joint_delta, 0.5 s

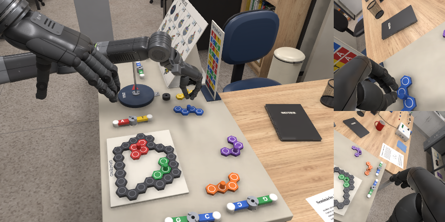R joints 130 19 -69 96 -93 109 -105, 436 -26 384, 0 0 -100, 100 0 0, 96, tips 15 -12 123, 21 106 124, 4 106 125, -13 107 122, -28 104 102. L joints 85 36 -61 57 53 -69 28, 717 344 78, -1 0 -100, -98 -18 1, 0, tips 15 -39 124, 24 -52 125, 6 -54 125, -10 -40 66, -21 -39 60. Torso joints 200. Base. Camera 537 -414 647, 10 76 -64, 99 -13 0

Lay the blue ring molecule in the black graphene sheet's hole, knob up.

L494503501503499504502527t500513501i499484500m500486501r500500501l500500500
